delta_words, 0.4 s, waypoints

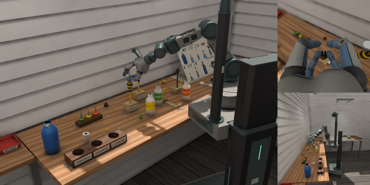R -83 621 1632, -73 64 25, 65 54 53, 32, tips 0 -25 158, 25 0 158, 0 26 158, -25 0 157. Base. Camera 859, -1 41 91, 100 3 0

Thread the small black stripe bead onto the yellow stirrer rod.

R down 9 tipaway 0 close 16t500500500i500500500m500494498r505500498 B500500500
